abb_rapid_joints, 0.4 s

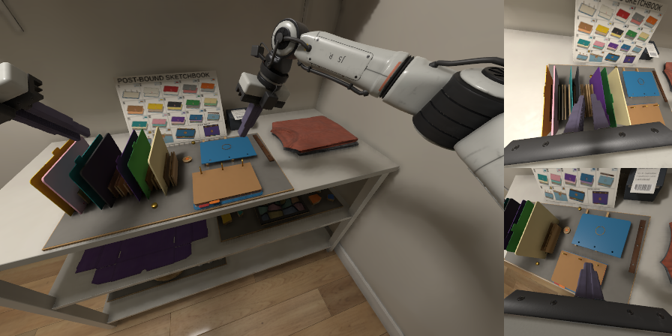R joints 102 15 -88 58 -74 76 -157, 625 -11 177, 20 40 -89, 38 -87 -31, 0. L joints 83 67 -52 91 83 -88 40, 569 410 221, 54 -13 -83, 24 -92 30, 16. Torso joints 280. Base. Camera 154 -6 437, 75 -5 -66, -7 -100 0
T_ROB_R: MoveAbsJ [102.1,15.3,-87.7,58.1,-73.9,75.7,-156.6], vmax, fine, tool0;
T_ROB_R: g_MoveTo 0.0;
T_ROB_L: MoveAbsJ [82.6,67.3,-51.6,91.1,82.6,-88.1,39.9], vmax, fine, tool0;
T_ROB_L: g_MoveTo 16.2;
Set_torso [280.2];
Set_base [0.0,0.0,0.0];

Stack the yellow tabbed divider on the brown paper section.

T_ROB_R: MoveAbsJ [102.3,15.3,-88.3,58.1,-73.4,75.4,-156.7], vmax, fine, tool0;
T_ROB_R: g_MoveTo 0.2;
T_ROB_L: MoveAbsJ [90.2,65.7,-58.1,77.2,79.8,-104.4,23.1], vmax, fine, tool0;
Set_torso [281.2];
Set_base [-0.2,0.1,0.0];
